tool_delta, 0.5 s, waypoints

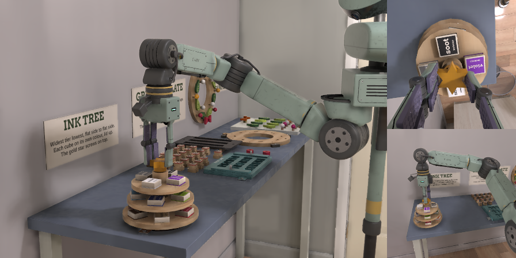R -81 291 1122, -1 100 1, 82 1 -57, 39. Camera 450, 0 19 98, 100 0 0

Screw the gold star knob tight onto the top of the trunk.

R501500500499501624479
